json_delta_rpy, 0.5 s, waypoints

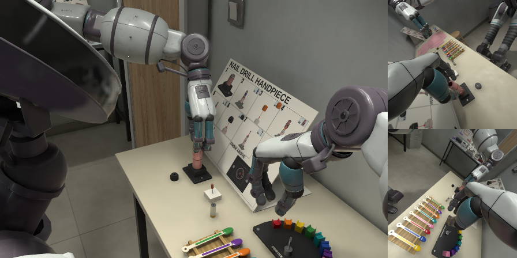R 543 -64 196, 1 0 -100, 0 100 0, 17, tips 21 39 153, 34 77 155, 9 77 154. L 609 286 117, -2 2 -100, 25 97 2, 32, tips 21 -32 153, 34 -84 155, 9 -84 155. Camera 155 -376 628, 48 72 -51, 84 -55 1

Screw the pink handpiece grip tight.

{"right": {"position": {"x": 0.6, "y": 0.1, "z": -0.4}, "rotation": {"roll": -0.1, "pitch": 0.0, "yaw": 0.0}, "grip": 0.15, "thumb": {"thumb_x": 0.1, "thumb_y": -0.2, "thumb_z": 0.0}, "index": {"index_x": 0.0, "index_y": 0.8, "index_z": 0.0}, "middle": {"middle_x": 0.0, "middle_y": 0.4, "middle_z": 0.0}}, "left": {"position": {"x": -0.7, "y": -0.8, "z": 1.0}, "rotation": {"roll": -0.8, "pitch": -0.9, "yaw": 46.8}, "thumb": {"thumb_x": 0.3, "thumb_y": 0.4, "thumb_z": 0.3}, "index": {"index_x": 0.0, "index_y": -0.1, "index_z": -0.9}, "middle": {"middle_x": 0.0, "middle_y": 0.1, "middle_z": 0.0}}}
